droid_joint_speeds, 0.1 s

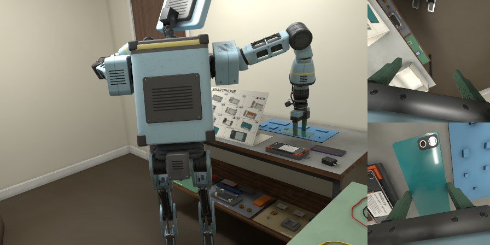R joints 34 116 -89 111 -78 23 -57, 98 -622 67, 2 0 -100, 69 -72 1, 75. L joints 101 37 -66 111 -82 112 -104, 400 163 365, 0 0 -100, 0 100 0, 110. Torso joints 502. Base. Camera -1405 -126 613, 96 7 -29, 4 -100 -9

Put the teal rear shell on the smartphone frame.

[-0.38, 0.14, -0.49, 0.56, -2.00, -0.75, 1.72, 0.35, -0.09, 0.00, -0.05, -0.03, -0.05, -0.04, -0.05, 0.00, 0.019, 0.000, 0.000, 0.00]
